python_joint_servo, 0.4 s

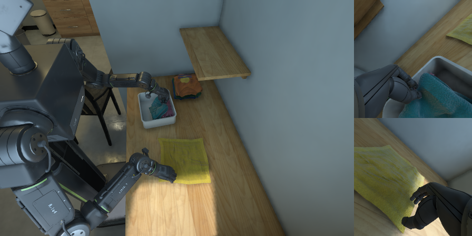R joints 3 32 -41 114 -4 -72 57, 417 -156 38, 0 0 -100, 99 -12 0, 40, tips 13 13 105, 18 66 105, 3 65 105, -11 66 102, -23 68 92. L joints -5 32 -8 117 15 -69 27, 449 273 95, 1 0 -100, -100 -7 -1, 3, tips 14 -28 105, 18 -45 106, 4 -42 106, -10 -38 103, -23 -39 91. Torso joints 811. Base. Camera 417 -461 864, 9 62 -78, 99 -13 2
right.servo_j([0.055, 0.564, -0.710, 1.986, -0.076, -1.255, 0.996])
right.gripper.move(0.040)
right.move_thumb(0.013, 0.013, 0.105)
right.move_index(0.018, 0.066, 0.105)
right.move_middle(0.003, 0.065, 0.105)
right.move_ring(-0.011, 0.066, 0.102)
right.move_little(-0.023, 0.068, 0.092)
left.servo_j([-0.096, 0.561, -0.147, 2.045, 0.270, -1.210, 0.463])
left.gripper.move(0.003)
left.move_thumb(0.014, -0.028, 0.105)
left.move_index(0.018, -0.045, 0.106)
left.move_middle(0.004, -0.042, 0.106)
left.move_ring(-0.010, -0.038, 0.103)
left.move_little(-0.023, -0.039, 0.091)
torso.move(0.811)
base.move(0.000, 0.000, 0.000)

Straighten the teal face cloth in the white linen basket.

right.move_index(0.018, 0.065, 0.105)
right.move_middle(0.003, 0.066, 0.105)
right.move_little(-0.023, 0.068, 0.091)
left.servo_j([-0.063, 0.530, -0.188, 1.975, 0.235, -1.115, 0.438])
left.gripper.move(0.000)
left.move_thumb(0.018, -0.067, 0.084)
left.move_index(0.016, -0.021, 0.094)
left.move_middle(0.004, -0.032, 0.100)
left.move_ring(-0.010, -0.038, 0.102)
